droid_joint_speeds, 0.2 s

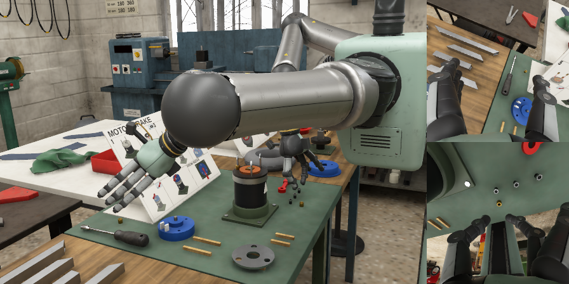R joints 112 28 -121 140 -56 8 -60, 281 -105 79, -20 5 -98, -24 -97 -1, 27, tips 0 -23 145, 23 103 129, 0 21 147, -23 102 129. L joints 106 72 -105 136 -70 -47 -102, 553 338 204, 77 16 -62, 29 -95 12, 126, tips 0 76 145, 23 -74 147, 0 -74 147, -23 -74 147. Torso joints 716. Base. Camera -50 987 543, 47 -84 -28, -88 -48 -5

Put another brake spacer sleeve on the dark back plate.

[-0.25, -0.04, -0.18, -0.14, 0.12, -0.07, -0.09, 0.79, 0.000, 0.000, 0.000, 0.000, 0.000, 0.000, 0.000, 0.000, 0.000, 0.000, 0.000, 0.000, 0.01, 0.01, 0.00, 0.01, -0.01, 0.01, 0.00, 0.00, 0.000, 0.000, 0.000, 0.000, 0.000, 0.000, 0.000, 0.000, 0.000, 0.000, 0.000, 0.000, -0.003, 0.000, 0.000, 0.00]
